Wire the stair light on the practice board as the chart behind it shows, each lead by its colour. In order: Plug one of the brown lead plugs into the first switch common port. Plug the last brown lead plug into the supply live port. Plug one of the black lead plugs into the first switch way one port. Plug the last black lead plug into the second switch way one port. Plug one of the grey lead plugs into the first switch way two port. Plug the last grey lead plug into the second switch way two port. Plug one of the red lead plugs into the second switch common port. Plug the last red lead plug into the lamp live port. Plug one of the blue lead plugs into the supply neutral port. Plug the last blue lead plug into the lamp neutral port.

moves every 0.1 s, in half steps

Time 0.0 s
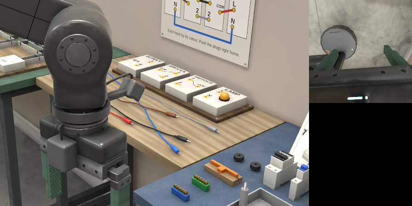C524 R483599394500600500579500439110e403496403

R498498500
B502501500
B508503500
B516505500
B525508499
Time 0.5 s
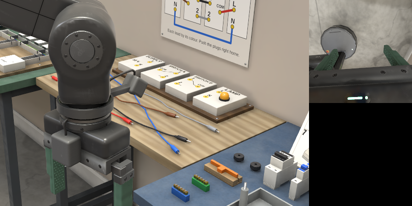C524 R485599398500600500579500438110e404496406

B533511499
B539513499
B545515499
B551517499
B557519499
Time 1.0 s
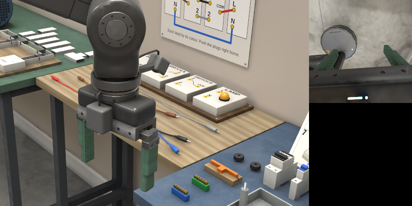C524 R493599421500600500579500438110e411496428

B561520499
B564521498
B566522498
R498500502 B567522499
B567522499
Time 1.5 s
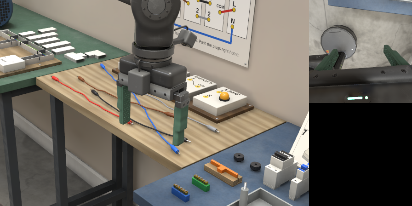C524 R506599456500600500578500438110e424496462

B566522499
B564522498
B562521498
B558519499
B553517499
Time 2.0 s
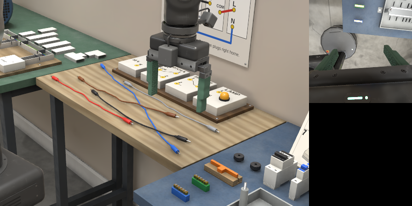C524 R518599489500600500578500437110e437496496

B548516499
B542514499
B535512499
B527509499
B520506500
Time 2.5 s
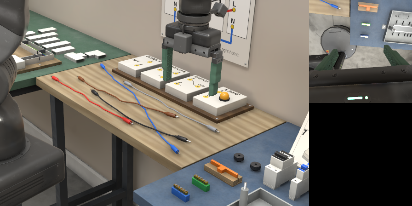C524 R525599507500600500578500437110e444496516

B512504500
hold
hold
hold
hold
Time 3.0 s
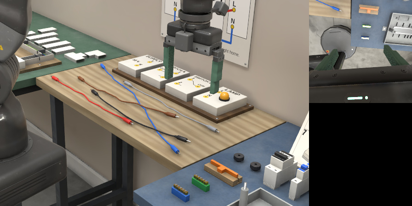C524 R526599509500600500578500437110e445496519

hold
hold
hold
R490502530500496500460
R481506560500490500460
R473510588502478498460
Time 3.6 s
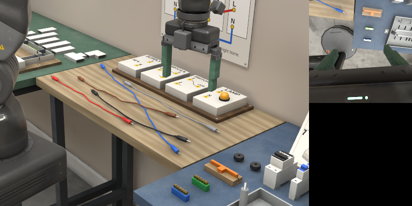C524 R524600515500600500580500440110e444496521

R468512605504468498500
R466512613504462498460
R468512613504460498460
R468512611504460498460
R468514611504460500460
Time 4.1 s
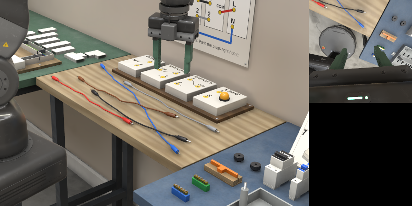C524 R516603544501600503595500470053e439495528

R468514613506458500470
R468514613506458500500
R468512613504460500500
R468512613504460500500
R468512611506460500500
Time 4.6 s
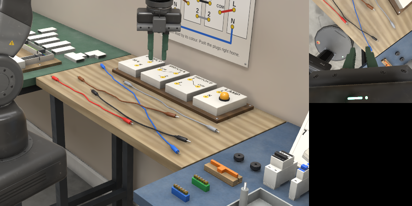C524 R507607574500600506600500507023e439496537

R470512607506464500500
R475510588504476502500
R483506564502488500500
R491504532
hold
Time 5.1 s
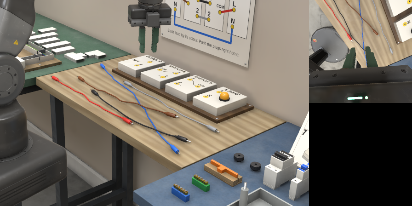C524 R502610595498600508596500526023e440498546

R498498498
hold
hold
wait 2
R498498496
hold
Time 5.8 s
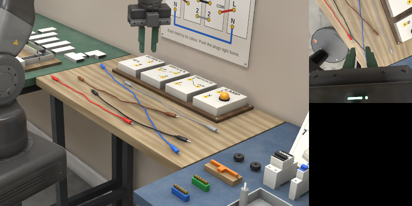C524 R501609594498600508597500526023e440498545

hold
hold
R508520508490492498500
R518542516476482492500
R520552520468476489500
R518546516464472485500
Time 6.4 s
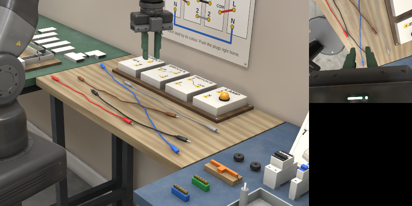C524 R505617597503600494593500537023e445503555

R516544514464470483500
R516544514464470481500
R518544512464470477500
R518544510466470475500
R518546510468470475500
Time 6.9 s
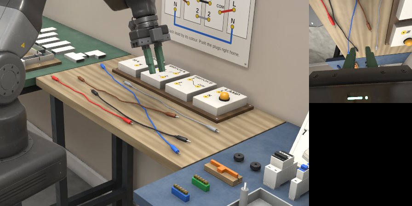C524 R510629601527589465579500561023e448513573

R518546508470472472500
R518548508472472470500
R518548506473470468500
R518550502475470468500
R518550498480474472500
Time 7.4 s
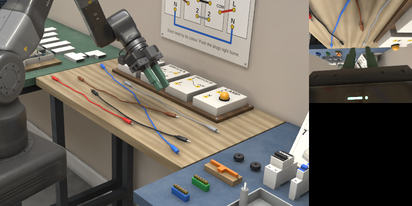C524 R515642603560566455560500580023e450527589

R514544496488484482500
R510532496
R506516496
hold
hold
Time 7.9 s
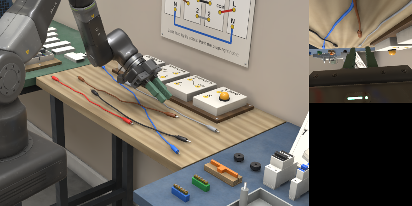C524 R517650603568559456554500584023e453535594

hold
R506520494
R512542492
R516550490
R514542490
R510530492
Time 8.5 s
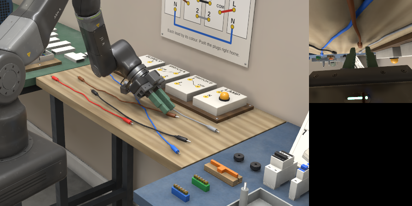C524 R520659601568559456554500584023e458542597

R506520494
R502508496
R500506496
R500506496500502500477
hold
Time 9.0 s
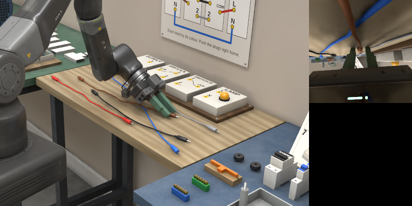C524 R521661601568558456555500584023e459544598

hold
hold
hold
hold
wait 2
R502484502502500504500
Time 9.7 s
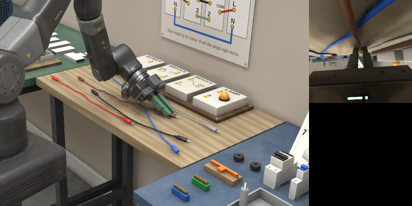C524 R521661600568558455555500583011e459544598

R500462510504504506500
R494440526512516514500
R487436544518526522500
R487442558524532528500
R487454562528534530500
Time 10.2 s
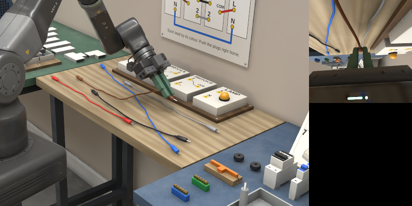C524 R519648609550573454568499573011e454533593

R489462562530536528500
R491468562532536525500
R491470564534536525500
R491472564536536523500
R493476562536536519500
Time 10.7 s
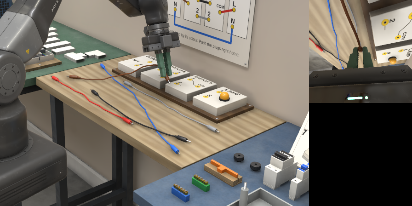C524 R516639627516593469589500547011e456531590

R493480560538536515500
R493482558540536513500
R493482558540536511500
R493486558540536507500
R493490558542536505500
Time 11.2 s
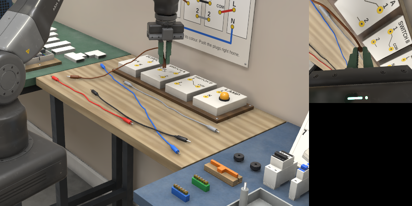C524 R515635642500600498598500518011e459529586

R491492556542536501500
R491494556542536499500
R491496556542534497500
R493500556542534493500
R493508560540536491500
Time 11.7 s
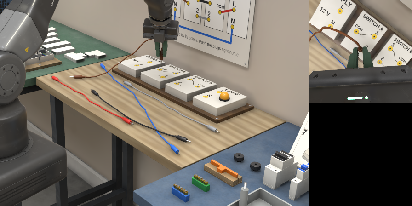C524 R513634659508592539598500481011e456525583

R493516562538534489500
R495528552526522492500
R499536538514512496500
R500530520
R500520506502500498500
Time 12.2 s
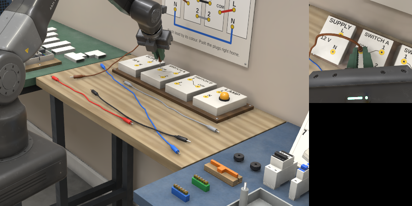C524 R512641672521582554593501463011e454530590

R498508498
hold
hold
hold
hold
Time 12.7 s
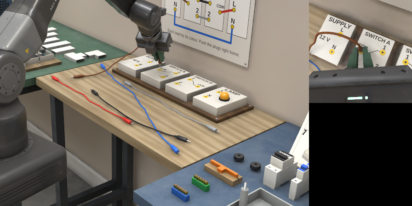C524 R512643672521581554593500464011e454530590

R500506500
R500512500
R500516500
R500516500
R498520498
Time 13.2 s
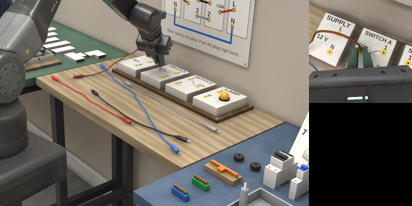C524 R512646672521581554593500464011e455532592

R498528498
R500534498
R500532498
R500532498
hold
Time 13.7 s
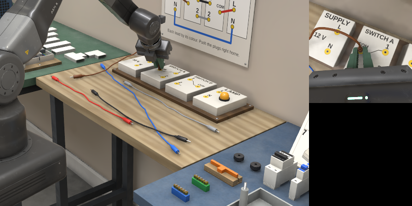C524 R512649672522580556593500464011e456534593

R498518498
R498506498
R498500498
R498496498
R498494498
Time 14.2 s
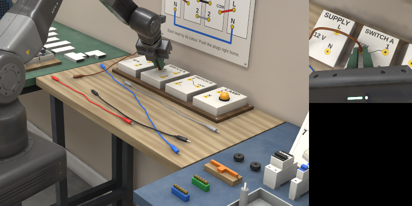C524 R512649672521581554593500464010e455534593

hold
hold
R498494498500500500513
hold
hold
hold
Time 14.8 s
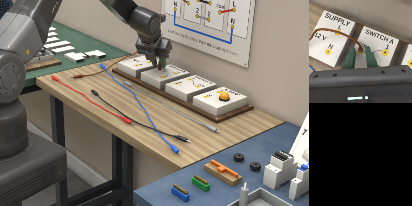C524 R512648672521581554593500464023e455534593

hold
hold
hold
hold
R494486486
R486474472
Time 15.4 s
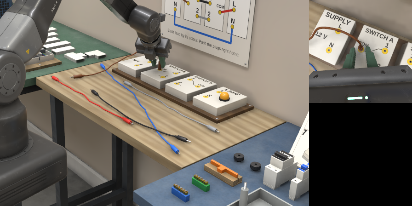C524 R511647671521581554593500464024e455533592

R469458454496504502500
R455452443488506506500
R443454441476512510500
R441462447466520517500
R433468455460524521500
